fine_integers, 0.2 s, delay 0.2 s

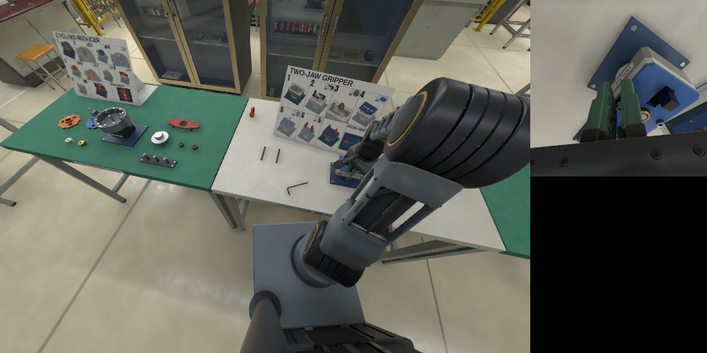R 349 -186 98, 1 -1 -100, 88 48 0, 9. Base. Camera 7 163 661, 51 -3 -86, -5 -100 0
34931,-18644,9761,15996,26906,-98,898,0,0,0

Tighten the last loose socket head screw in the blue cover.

36081,-18622,9755,26423,16783,116,0,-8,0,-1
